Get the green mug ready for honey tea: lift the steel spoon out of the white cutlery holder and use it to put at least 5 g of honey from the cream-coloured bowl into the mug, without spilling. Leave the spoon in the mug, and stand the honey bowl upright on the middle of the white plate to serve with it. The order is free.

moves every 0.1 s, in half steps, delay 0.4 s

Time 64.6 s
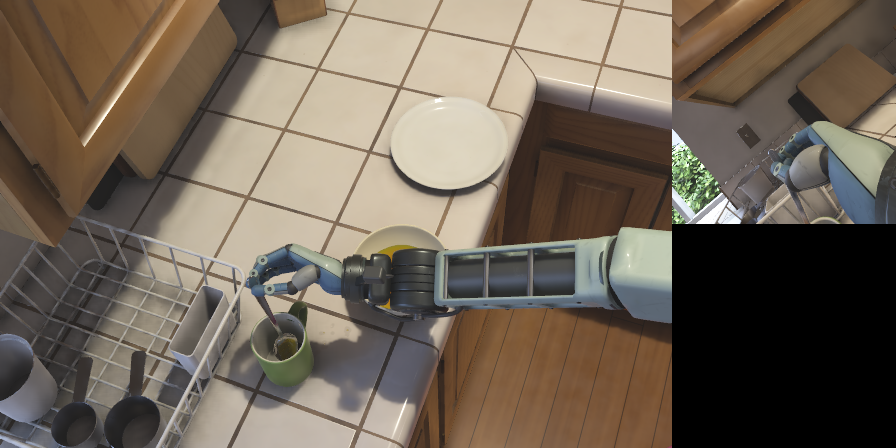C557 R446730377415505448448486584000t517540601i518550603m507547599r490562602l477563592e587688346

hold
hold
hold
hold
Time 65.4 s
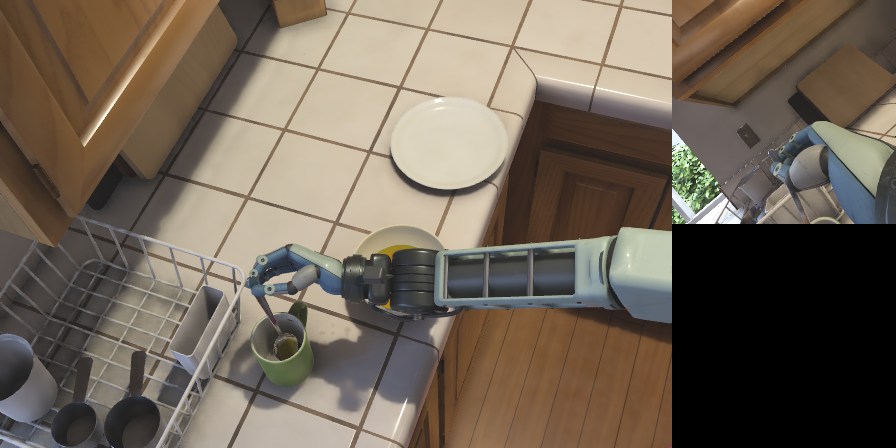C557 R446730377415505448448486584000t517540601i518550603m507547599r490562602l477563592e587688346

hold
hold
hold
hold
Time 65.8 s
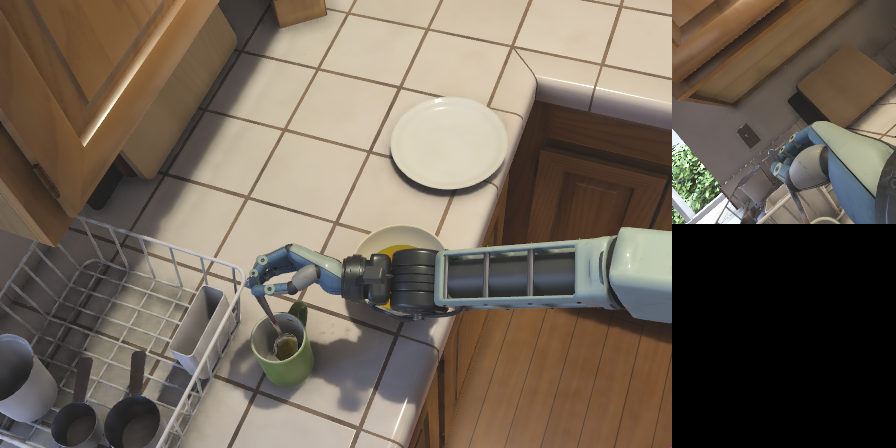C557 R446730377415505448448486584000t517540601i518550603m507547599r490562602l477563592e587688346

hold
hold
hold
hold
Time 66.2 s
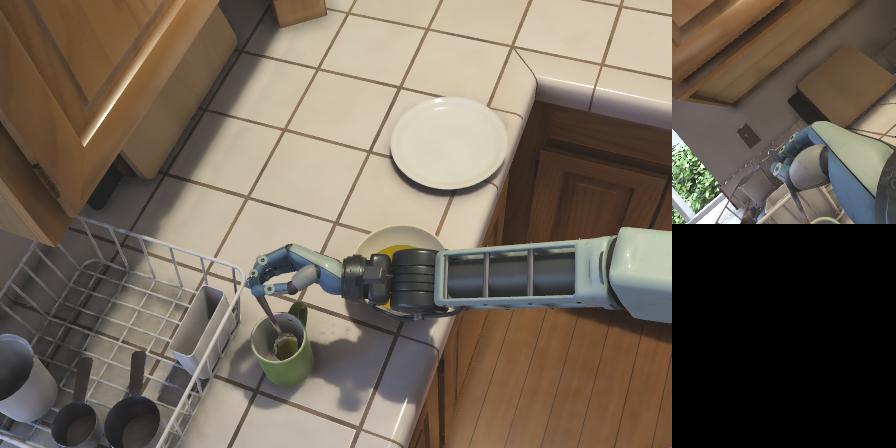C557 R446730377415505448448486584000t517540601i518550603m507547599r490562602l477563592e587688346

hold
hold
hold
hold
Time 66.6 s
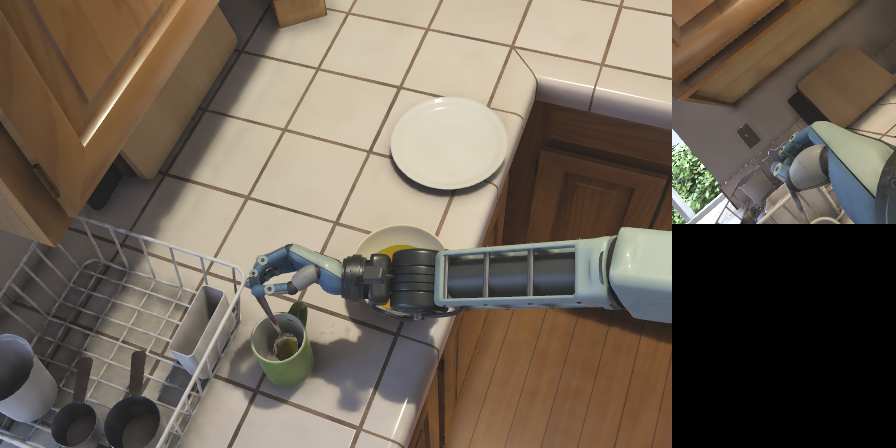C557 R446730377415505448448486584000t517540601i518550603m507547599r490562602l477563592e587688346

hold
hold
hold
hold
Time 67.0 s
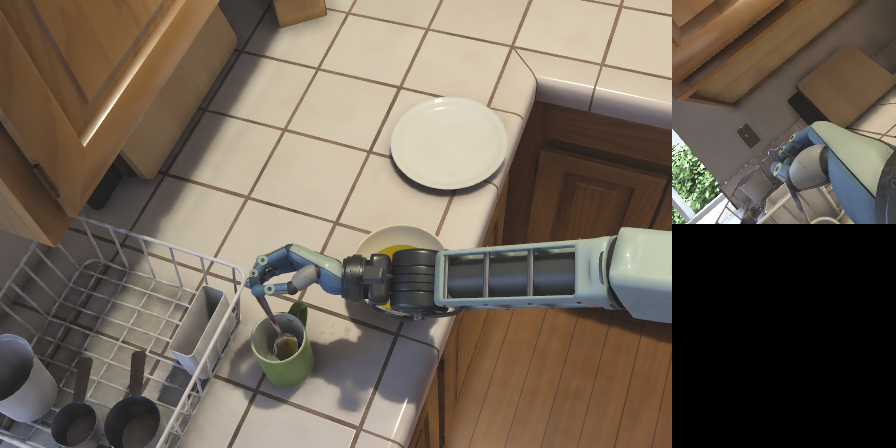C557 R446730377415505448448486584000t517540601i518550603m507547599r490562602l477563592e587688346

hold
hold
hold
hold
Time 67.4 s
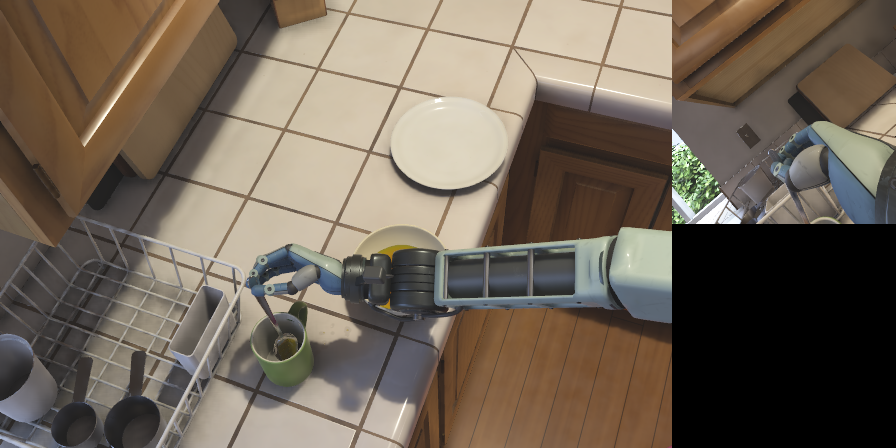C557 R446730377415505448448486584000t517540601i518550603m507547599r490562602l477563592e587688346

hold
hold
hold
hold
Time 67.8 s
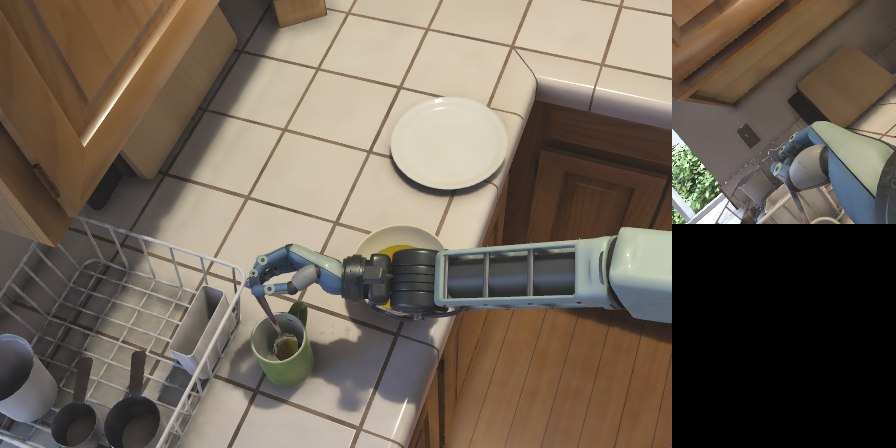C557 R446730377415505448448486584000t517540601i518550603m507547599r490562602l477563592e587688346

hold
hold
hold
hold
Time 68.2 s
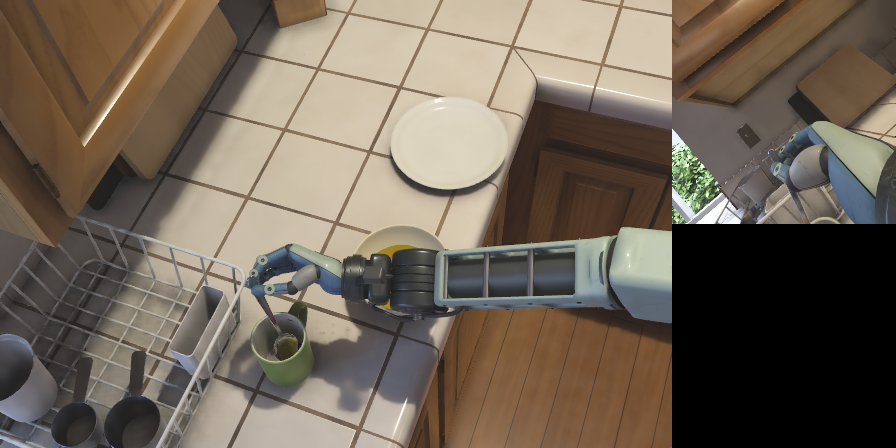C557 R446730377415505448448486584000t517540601i518550603m507547599r490562602l477563592e587688346

hold
hold
hold
hold
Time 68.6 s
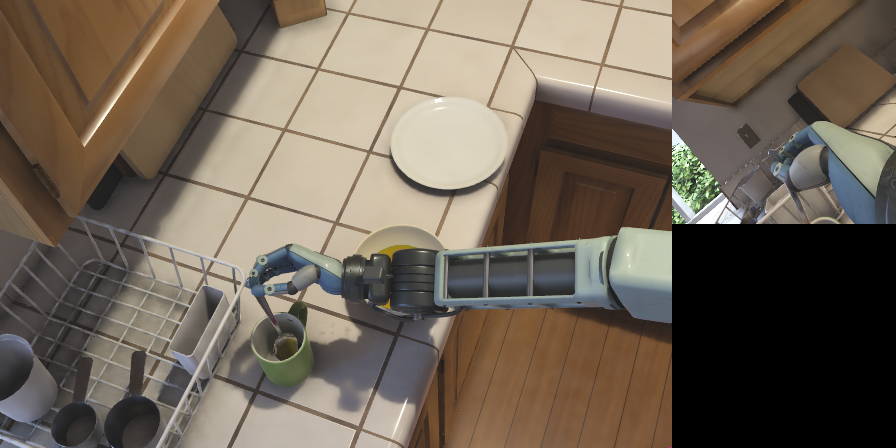C557 R446730377415505448448486584000t517540601i518550603m507547599r490562602l477563592e587688346

hold
hold
hold
hold
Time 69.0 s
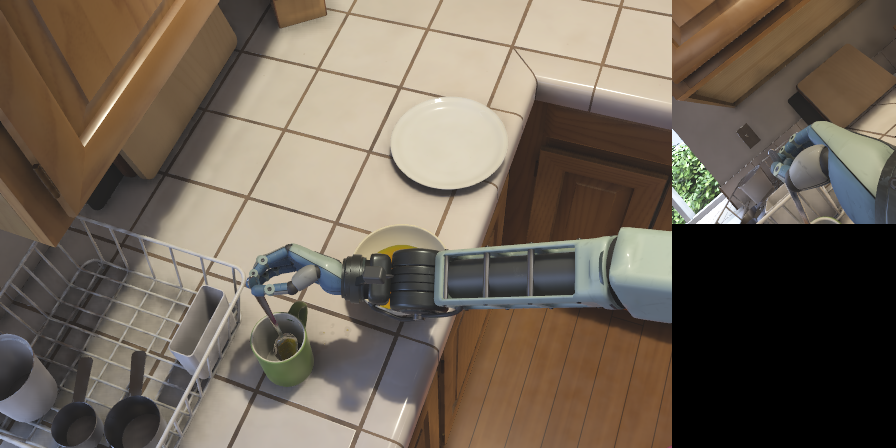C557 R446730377415505448448486584000t517540601i518550603m507547599r490562602l477563592e587688346

hold
hold
hold
hold
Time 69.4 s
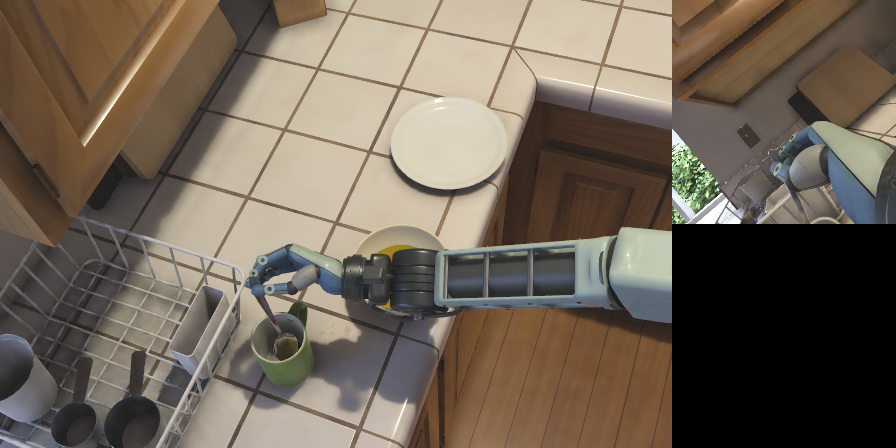C557 R446730377415505448448486584000t517540601i518550603m507547599r490562602l477563592e587688346

hold
hold
hold
hold
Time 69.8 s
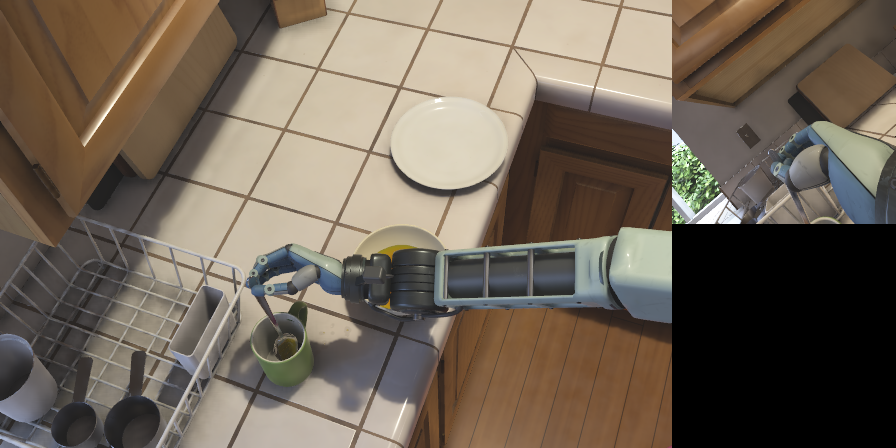C557 R446730377415505448448486584000t517540601i518550603m507547599r490562602l477563592e587688346

hold
hold
hold
hold
